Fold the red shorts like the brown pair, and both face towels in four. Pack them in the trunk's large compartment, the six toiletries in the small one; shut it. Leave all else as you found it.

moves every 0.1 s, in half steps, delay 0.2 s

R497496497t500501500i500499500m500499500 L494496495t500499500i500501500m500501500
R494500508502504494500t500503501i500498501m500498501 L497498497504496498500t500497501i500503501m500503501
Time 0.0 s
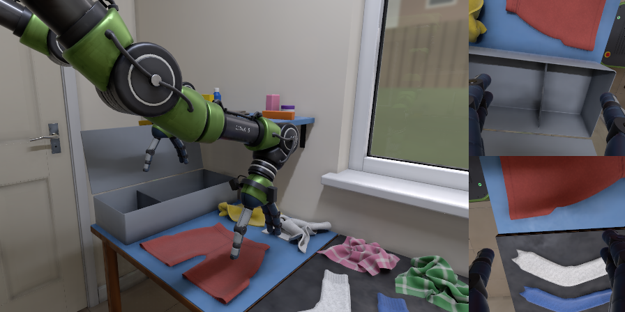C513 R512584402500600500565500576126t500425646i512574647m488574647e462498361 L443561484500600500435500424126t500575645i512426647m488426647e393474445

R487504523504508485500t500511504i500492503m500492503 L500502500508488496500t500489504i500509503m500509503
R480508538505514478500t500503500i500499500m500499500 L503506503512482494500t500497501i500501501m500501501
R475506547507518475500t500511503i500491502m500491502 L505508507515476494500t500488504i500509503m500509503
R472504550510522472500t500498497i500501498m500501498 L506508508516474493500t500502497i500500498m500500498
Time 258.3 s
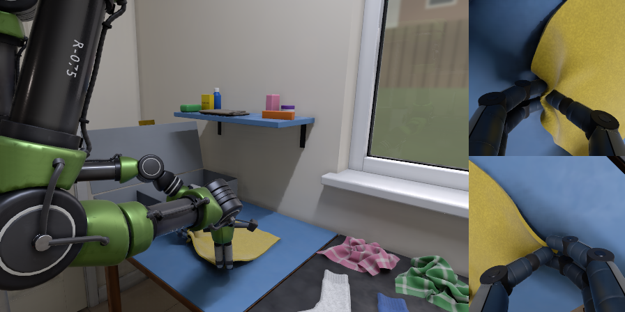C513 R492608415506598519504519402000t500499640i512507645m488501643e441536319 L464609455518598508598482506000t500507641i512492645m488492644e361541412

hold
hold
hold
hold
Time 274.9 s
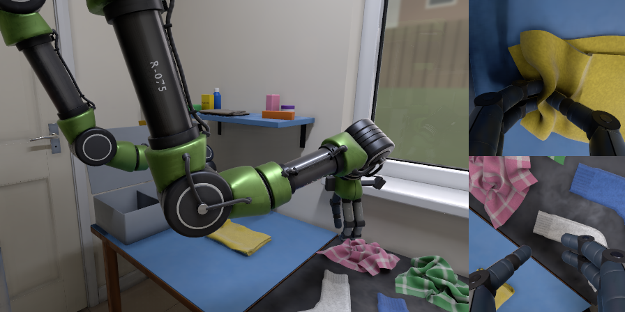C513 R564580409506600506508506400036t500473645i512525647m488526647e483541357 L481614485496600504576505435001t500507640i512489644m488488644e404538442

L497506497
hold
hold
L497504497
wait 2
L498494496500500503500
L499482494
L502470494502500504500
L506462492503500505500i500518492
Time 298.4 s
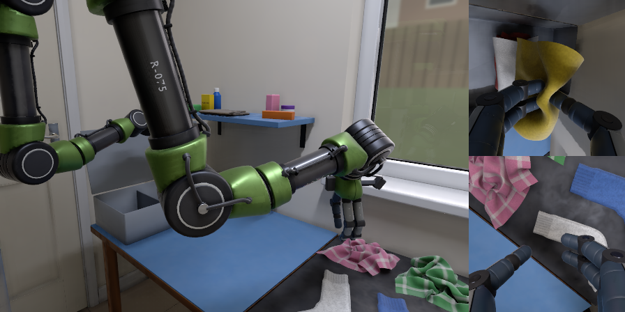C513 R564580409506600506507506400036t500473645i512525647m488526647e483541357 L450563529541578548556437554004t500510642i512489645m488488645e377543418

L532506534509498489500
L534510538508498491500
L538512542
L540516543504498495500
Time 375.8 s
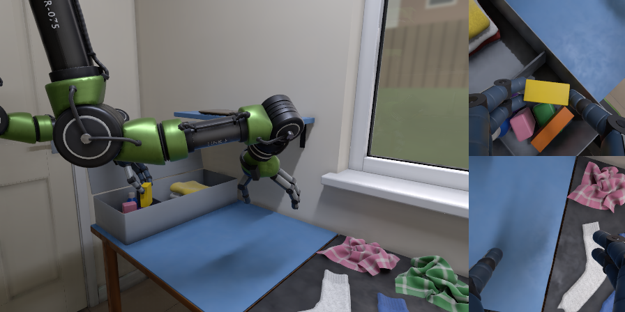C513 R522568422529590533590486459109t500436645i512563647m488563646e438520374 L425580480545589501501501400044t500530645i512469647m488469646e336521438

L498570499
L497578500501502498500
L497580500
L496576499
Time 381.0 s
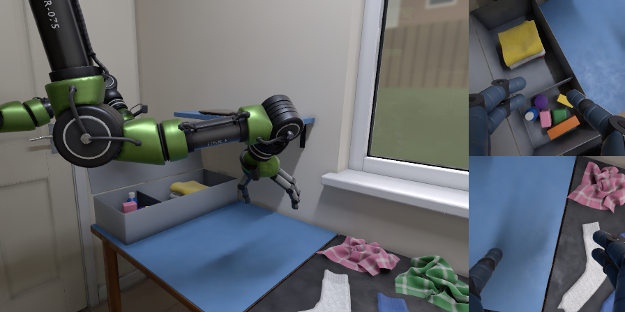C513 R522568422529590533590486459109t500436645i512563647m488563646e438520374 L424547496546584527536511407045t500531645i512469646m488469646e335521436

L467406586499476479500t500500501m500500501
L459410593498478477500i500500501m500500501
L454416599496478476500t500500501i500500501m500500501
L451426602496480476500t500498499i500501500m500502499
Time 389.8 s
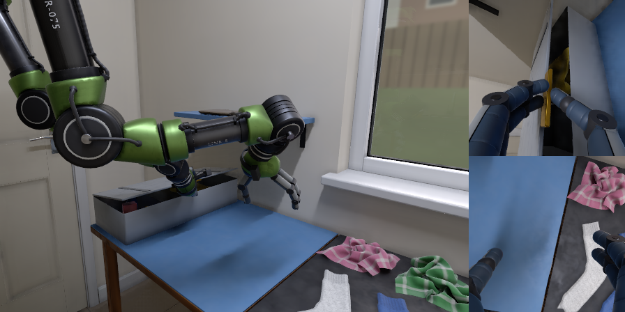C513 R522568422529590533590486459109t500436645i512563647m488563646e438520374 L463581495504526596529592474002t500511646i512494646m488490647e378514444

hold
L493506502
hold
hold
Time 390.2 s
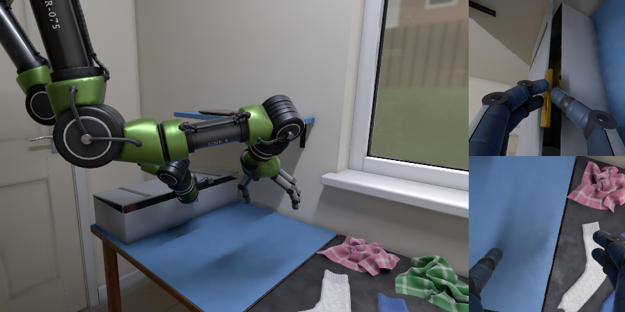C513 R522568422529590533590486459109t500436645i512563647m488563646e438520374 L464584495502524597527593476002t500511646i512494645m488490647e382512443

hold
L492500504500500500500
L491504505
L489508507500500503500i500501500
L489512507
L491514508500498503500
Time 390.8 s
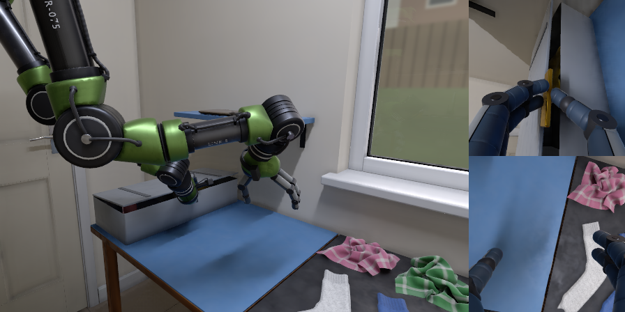C513 R522568422529590533590486459109t500436645i512563647m488563646e438520374 L464585494503523597526594477002t500511646i512494645m488490647e382512443

L491514508500498503500
L491512508
L489510507502498501500
L489510507502498501500
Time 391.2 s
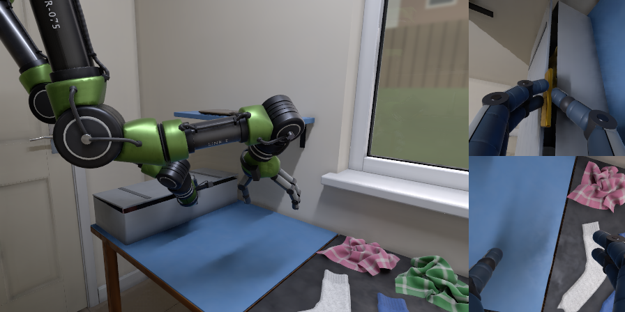C513 R522568422529590533590486459109t500436645i512563647m488563646e438520374 L463587495502523597524594477002t500511646i512494646m488490647e385510443

L489510507503498503500
L492510507
L492510507
L492508507500498503500
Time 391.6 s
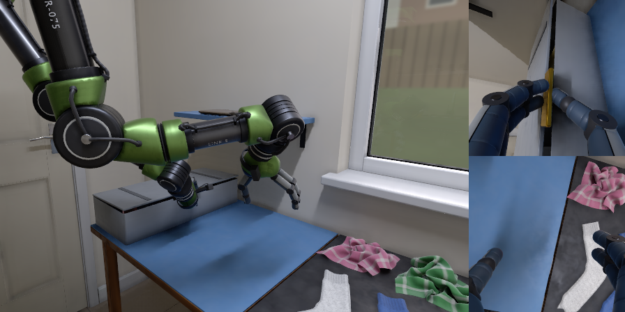C513 R522568422529590533590486459109t500436645i512563647m488563646e438520374 L463588495502522598524595478002t500511646i512494646m488490647e387509443

L492508507500498503500
L492508507502498504500
L491508505
L491508505
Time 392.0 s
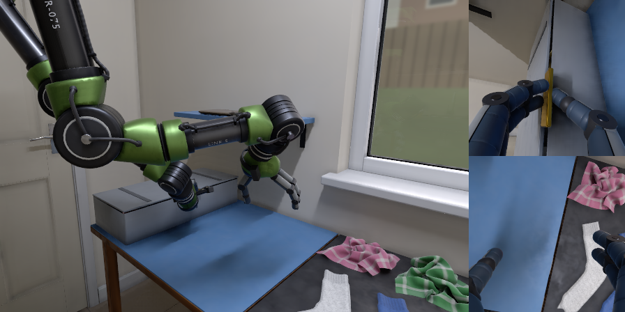C513 R522568422529590533590486459109t500436645i512563647m488563646e438520374 L463589495502521598522595480002t500511646i512494646m488490647e392506443

L489506507502498501500
hold
hold
hold
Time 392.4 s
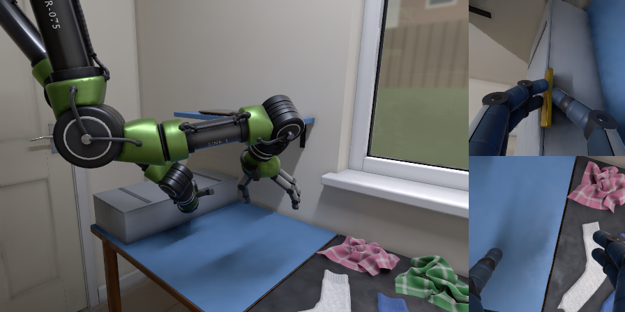C513 R522568422529590533590486459109t500436645i512563647m488563646e438520374 L463590495501519598521596481002t500511646i512494646m488490647e395504443

hold
L496498502500500500500
hold
hold
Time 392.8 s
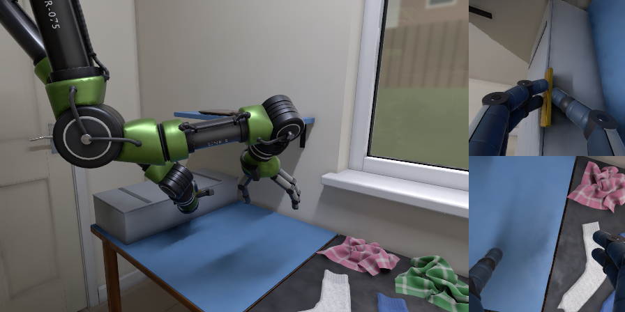C513 R522568422529590533590486459109t500436645i512563647m488563646e438520374 L463590495501519598520596482002t500511646i512493646m488490647e396503443

L496498502
hold
L496498499500500500500t500489495i500501500m500511495
hold
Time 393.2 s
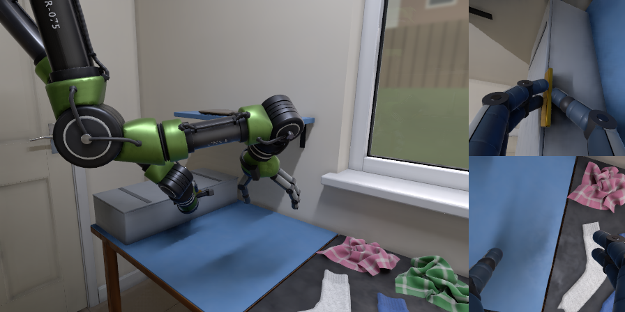C513 R522568422529590533590486459109t500436645i512563647m488563646e438520374 L463590495501518598520596482002t500511646i512493646m488490647e397503443

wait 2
Lt500493497i500501500m500507497
Lt500498500i500501500m500502500
Lt500501500i500499500m500499500
Lt500502500i500497500m500498500
Lt500503500i500496500m500497500
Lt500505500i500493500m500495500
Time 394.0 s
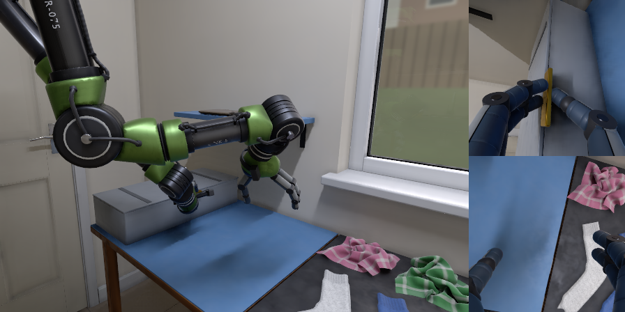C513 R522568422529590533590486459109t500436645i512563647m488563646e438520374 L463590494502518598519596482005t500512646i512492647m488488647e397503443

Lt500512500i500487500m500488500
Lt500510499i500488500m500491500
hold
L497496500
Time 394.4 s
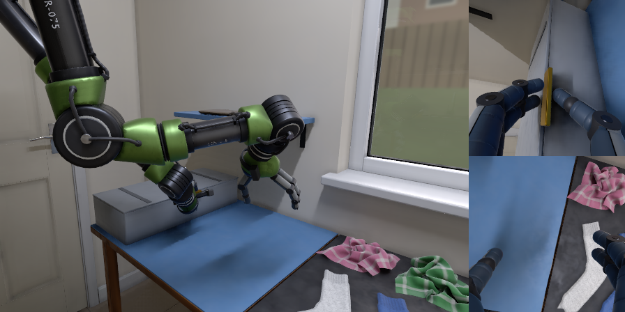C513 R522568422529590533590486459109t500436645i512563647m488563646e438520374 L463590494501518598520596482020t500520646i512484647m488481647e397503443

hold
hold
L497498495497500497500t500502500i500497500m500497500
L492498475492498494500
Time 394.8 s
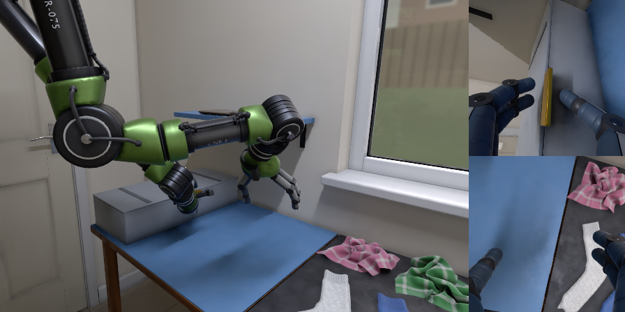C513 R522568422529590533590486459109t500436645i512563647m488563646e438520374 L463590494502518598520596482030t500525645i512477647m488477647e396503443

L486498453489498488500t500505500i500494500m500494500
L483492438485498483500t500505500i500495500m500495500
L483480432482498481500t500505500i500495500m500495500
L482460437479498478500t500509500i500491500m500491500
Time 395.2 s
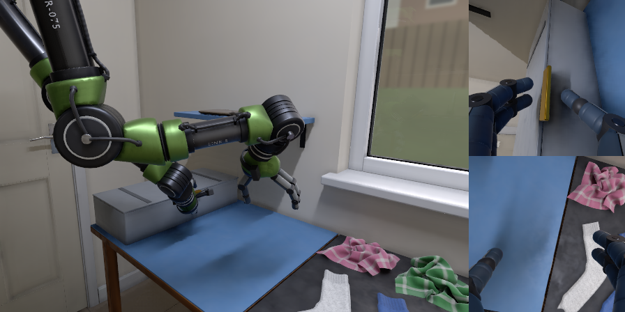C513 R522568422529590533590486459109t500436645i512563647m488563646e438520374 L463590490501522597523595478037t500528645i512474647m488474647e388508441

L482440442476498476500t500505500i500495500m500495500
L479422450473498473500t500512500i500488500m500488499
L476410457471498472500t500504500i500496500m500496500
L468406464470498473500t500511500i500489500m500489500
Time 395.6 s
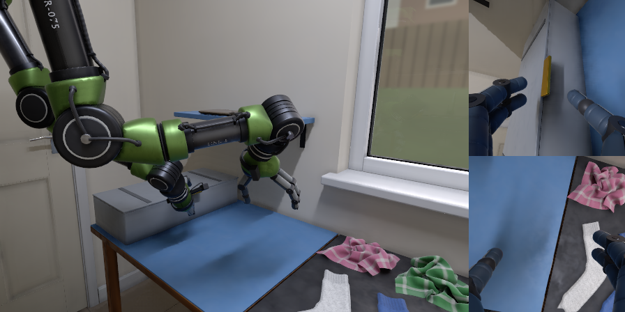C513 R522568422529590533590486459109t500436645i512563647m488563646e438520374 L461585480504533594535588468052t500535645i512466647m488466647e372516440

L463406470470496473500t500504500i500496500m500496500
L458408476472496475500t500511500i500488500m500488500
L454410484472494475500t500504500i500495500m500496500
L451414491472494477500t500511500i500488500m500489500
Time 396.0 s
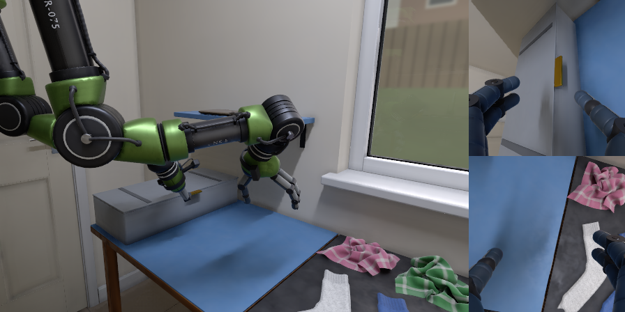C513 R522568422529590533590486459109t500436645i512563647m488563646e438520374 L457571474509547588548575455070t500544645i512458647m488457647e356520441

L450416495474494479500t500504500i500495500m500496500
L449422500475494480500t500512500i500488500m500488500
L453432504478496482500t500517500i500483500m500483500
L466454504t500519500i500483500m500480499
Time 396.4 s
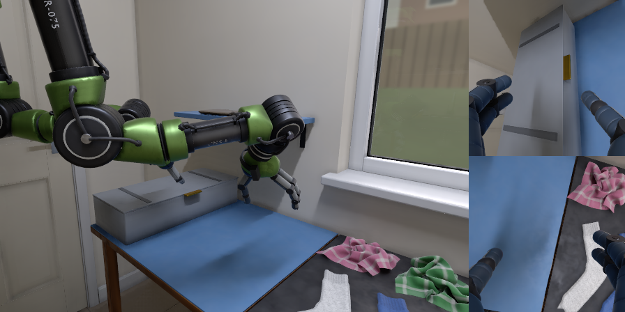C513 R522568422529590533590486459109t500436645i512563647m488563646e438520374 L450558472513559580558561446088t500553646i512448647m488449647e345521443

L482474503t500513500i500487500m500484499
Lt500508499i500492499
Lt500504500
hold
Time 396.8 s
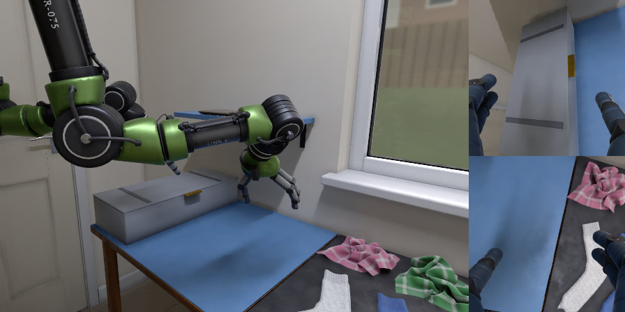C513 R522568422529590533590486459109t500436645i512563647m488563646e438520374 L445551472516564575562553442126t500572646i512429647m488428647e340521443

hold
hold
hold
L496500499
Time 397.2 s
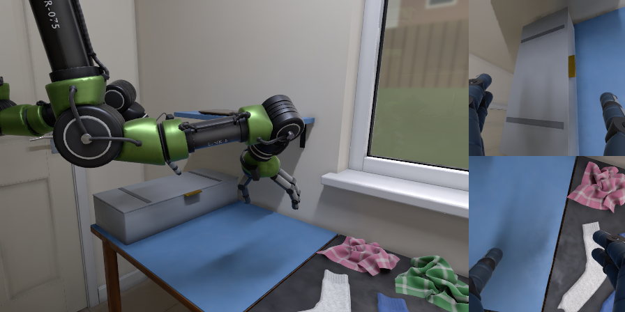C513 R522568422529590533590486459109t500436645i512563647m488563646e438520374 L445551472516564575562553442126t500575646i512426647m488426646e340521443

hold
hold
hold
hold
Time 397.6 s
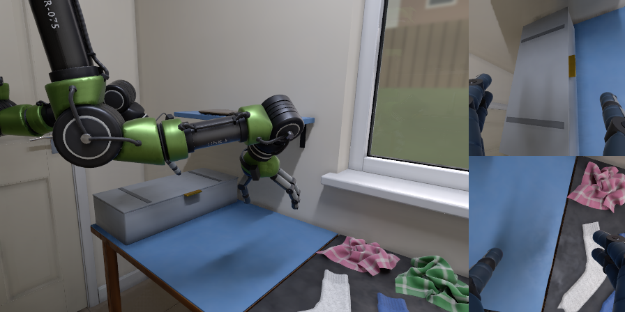C513 R522568422529590533590486459109t500436645i512563647m488563646e438520374 L445551472516564575562553442126t500575646i512426647m488426646e340521443

hold
hold
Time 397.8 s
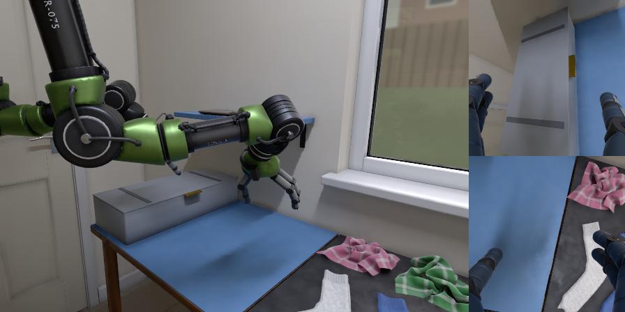C513 R522568422529590533590486459109t500436645i512563647m488563646e438520374 L445551472516564575562553442126t500575646i512426647m488426646e340521443

hold
hold
hold
L497498500
hold
hold
hold
hold
hold
L497500500
done
